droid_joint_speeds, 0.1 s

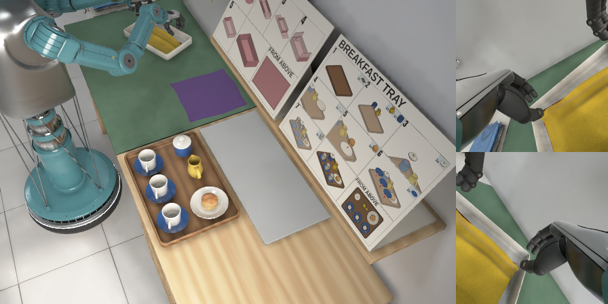R joints 50 8 -35 71 8 -60 28, 667 -110 94, 19 2 -98, 98 10 19, 26, tips 15 26 124, 21 67 125, 4 67 126. L joints 52 6 -45 72 -1 -69 49, 654 82 95, 19 2 -98, -98 -10 -19, 26, tips 15 -26 124, 21 -68 126, 4 -67 126. Torso joints 312. Base. Camera -395 -1561 1392, 44 46 -77, 72 -70 -1

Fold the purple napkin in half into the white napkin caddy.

[0.02, 0.00, 0.01, 0.06, 0.04, -0.10, -0.02, 0.72, 0.000, 0.000, 0.000, 0.000, 0.000, 0.000, 0.000, 0.000, 0.000, 0.00, 0.01, 0.02, 0.09, 0.03, -0.10, -0.03, 0.73, 0.000, 0.000, 0.000, 0.000, 0.000, 0.000, 0.000, 0.000, 0.000, 0.000, 0.000, 0.000, 0.00]
